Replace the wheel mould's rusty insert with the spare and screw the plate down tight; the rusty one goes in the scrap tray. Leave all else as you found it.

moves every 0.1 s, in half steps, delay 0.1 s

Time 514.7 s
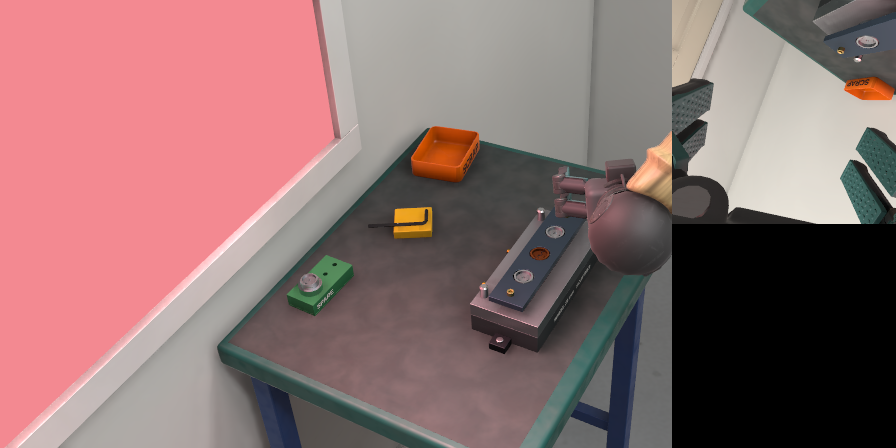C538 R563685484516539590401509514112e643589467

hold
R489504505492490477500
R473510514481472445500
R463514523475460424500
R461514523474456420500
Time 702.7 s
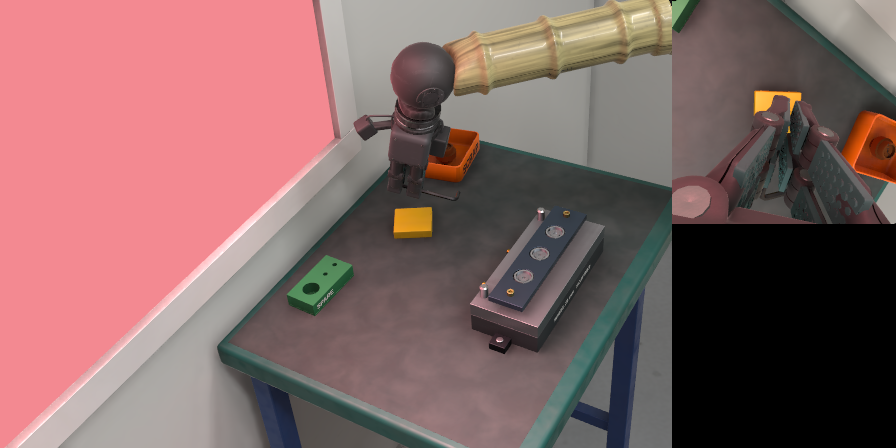C538 R501710532478595521537488592004e634657529

R576480498451522534500
R574486498449522533500
R576488498448522531500
R576490498448520529500
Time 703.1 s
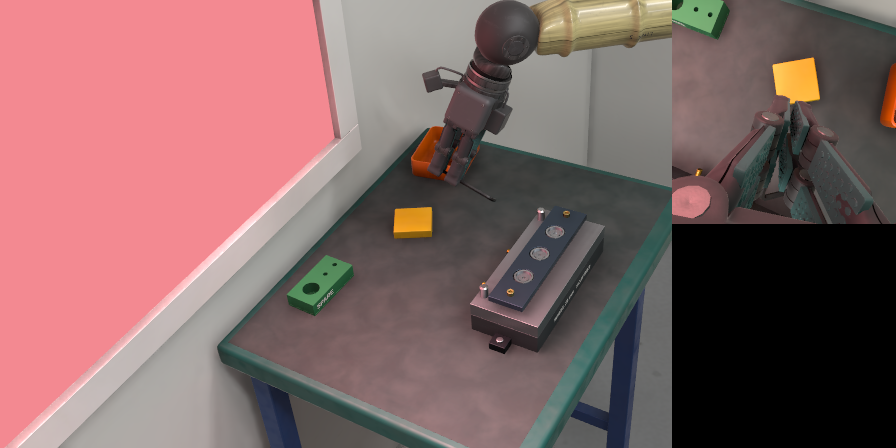C538 R517706531455589493549532581004e663667543

R574490498445518528500
R574492498443518528500
R576496498443516526500
R574502496444512522500
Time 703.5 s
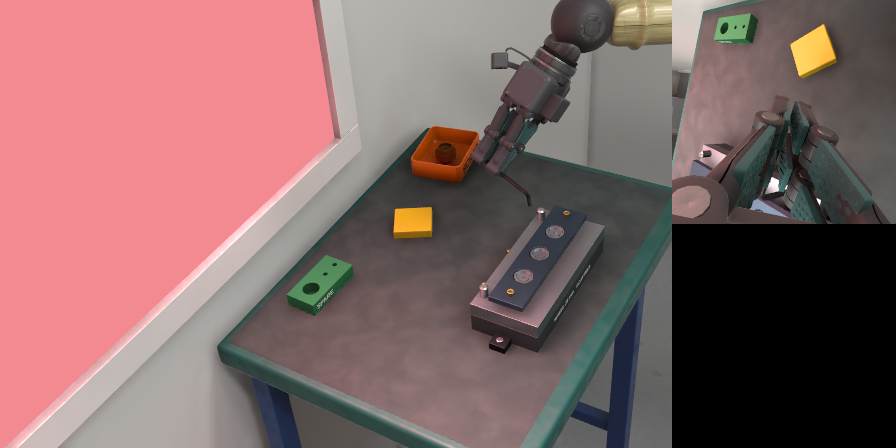C538 R534703531436569468548570553004e690683549

R563514497449510518500
R551526498458506514500
R531520498475504509500
R508508500
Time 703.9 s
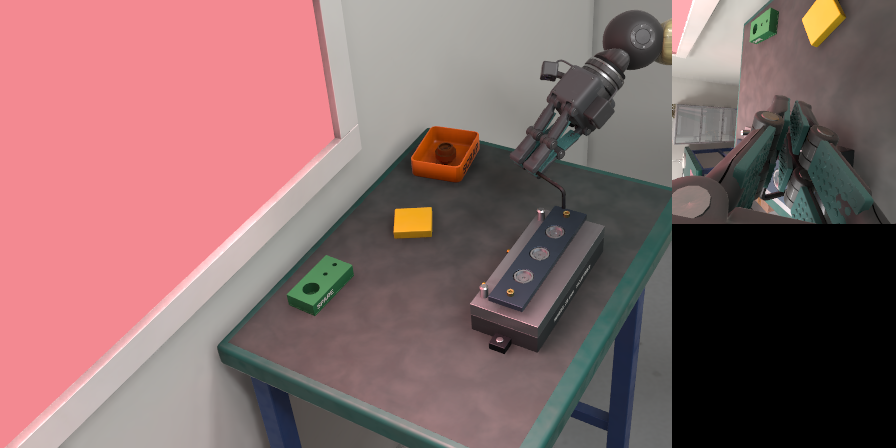C538 R545707531427550454542587527004e706696550

hold
hold
R500504500499498498500
R499508498
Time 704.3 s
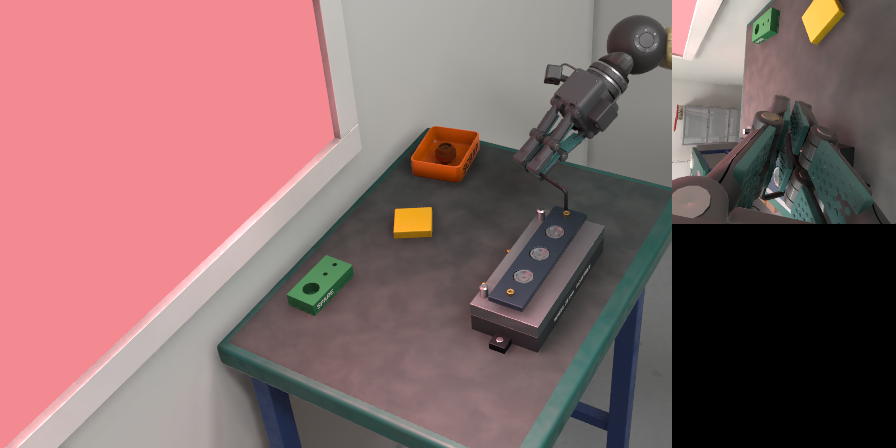C538 R545707531427550453542586527004e706696550

R499510496502498499500
R499508498
R500508500500500500500
R500508500
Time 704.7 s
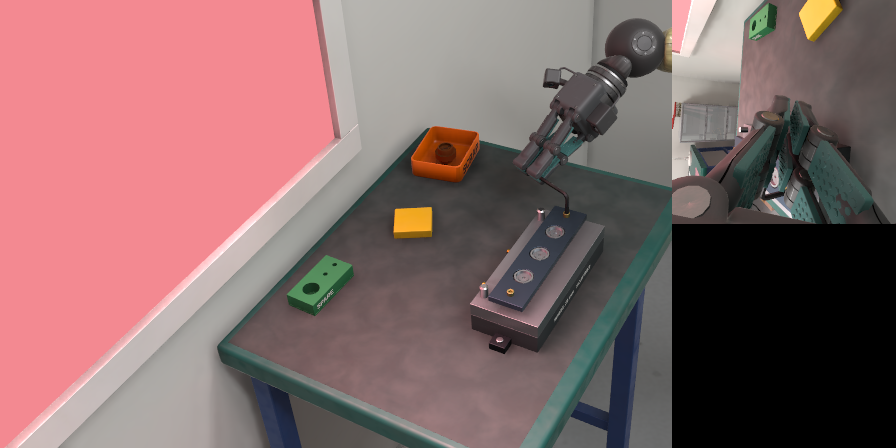C538 R545709530428550453542586527004e706697550

hold
hold
R499500498
R499494498
hold
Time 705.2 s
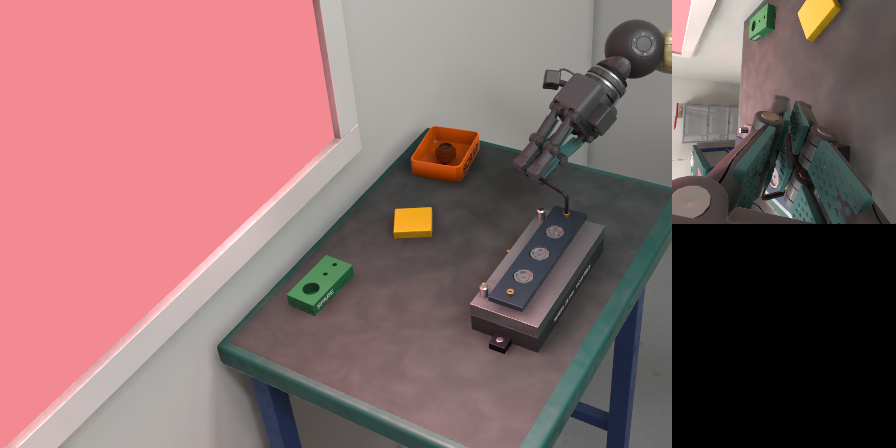C538 R545709531428550453542586527004e706697550

R499494498
R499498498
hold
hold
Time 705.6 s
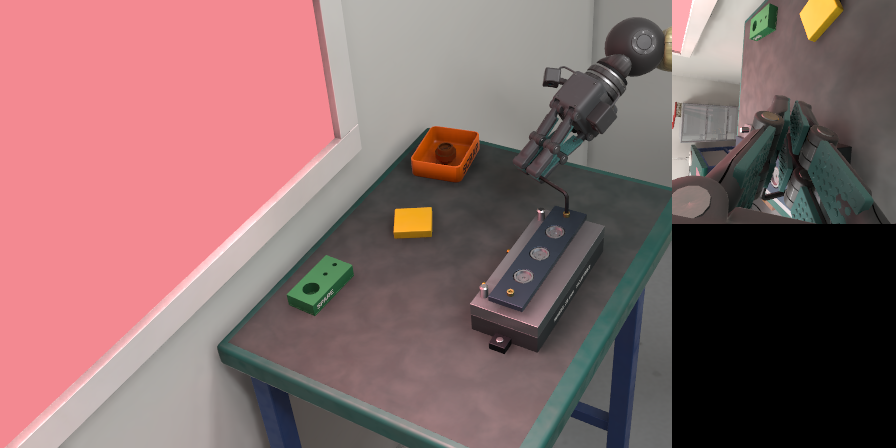C538 R545708530428551453542586528004e706697550

R500502500
R500504500
R500506500
R500508500
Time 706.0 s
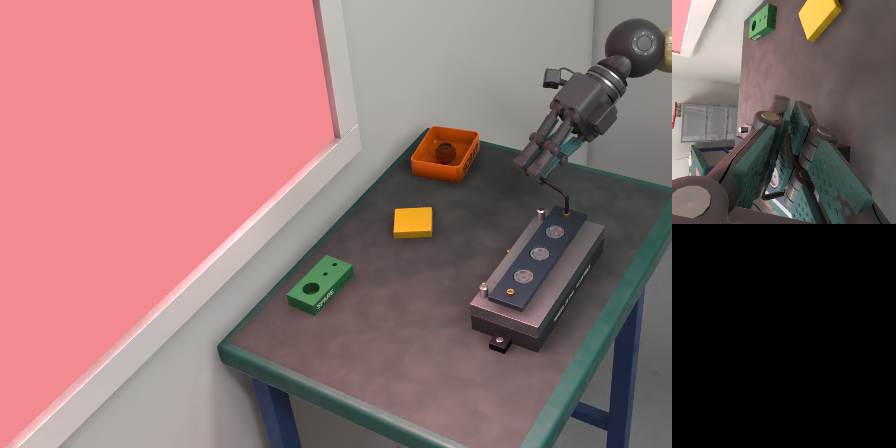C538 R545709531428550453542586527004e706697550

hold
hold
R499500498502500501500
hold
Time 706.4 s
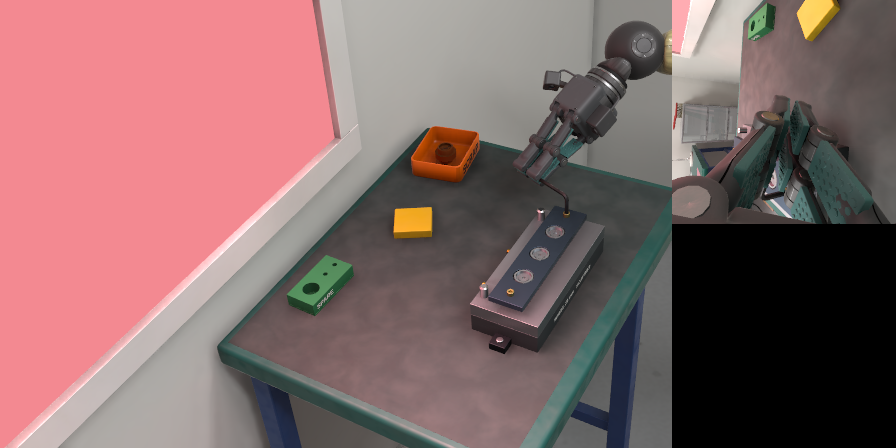C538 R545710531427550453542587527004e706697550

R499502498
R502502499
R506502500500508500500
R511502503502518499500
R513500503502522499500
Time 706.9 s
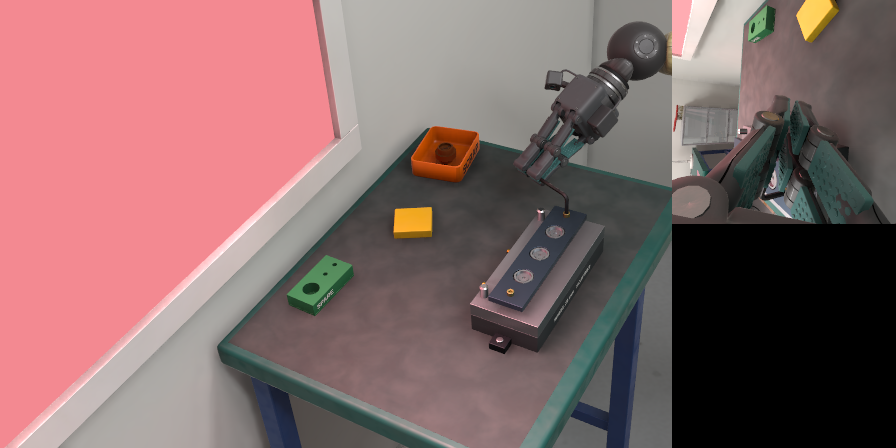C538 R546710531425550456543587525004e710696549

R513502503502520499500
R509502502
hold
hold
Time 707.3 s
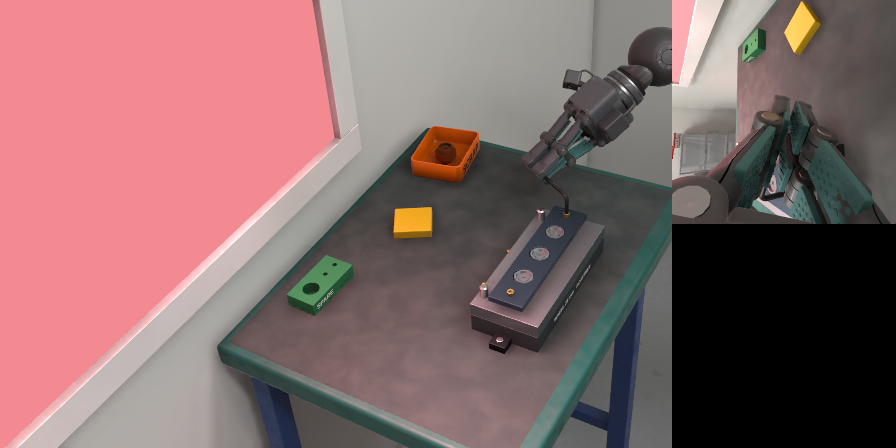C538 R548710532420550466545587520004e714694548

R506502500500508500500
R513502501500518500500
R517500502501520498500
R515500500501518498500
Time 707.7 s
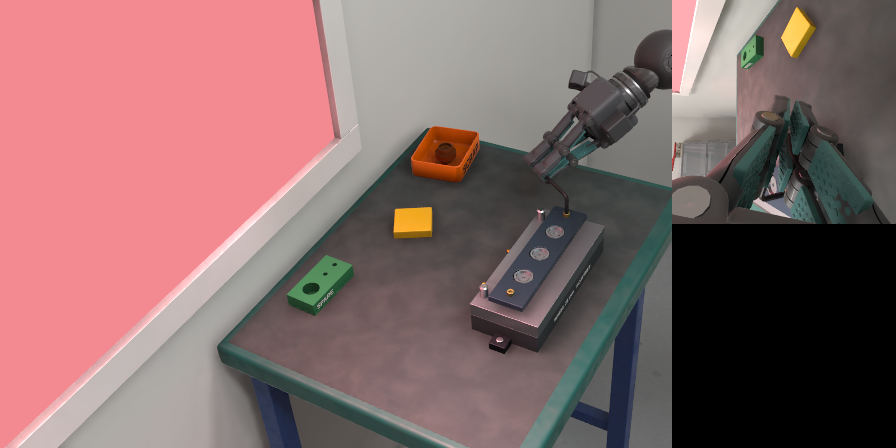C538 R549710532417549473547587516004e718691547

R515502500499518498500
R515502500499518498500
R510500499499510498500
hold
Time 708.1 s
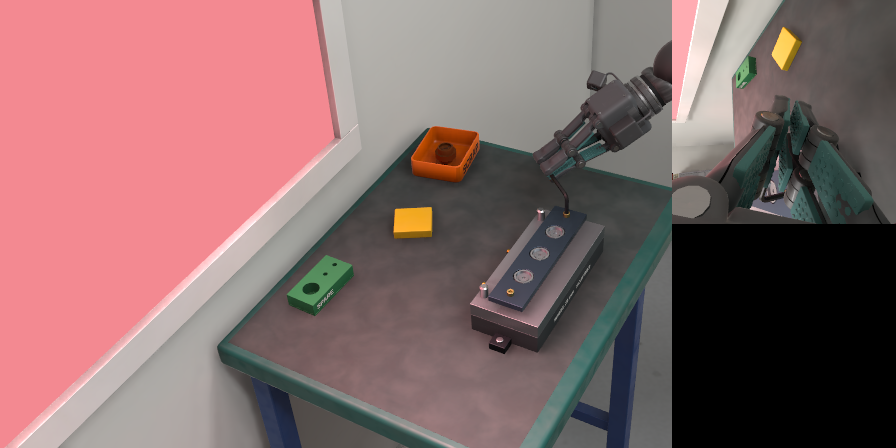C538 R552710533415550485549587510004e722687546

hold
R508502498499506498500
R512502499499512498500
R514502498499514498500
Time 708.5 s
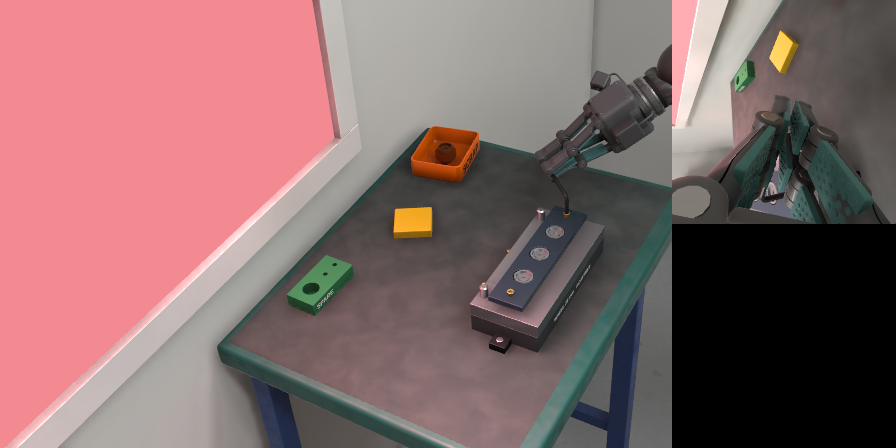C538 R553710533414550489549587508004e723686546

R512502499499510498500
R508502498498506499500
hold
hold
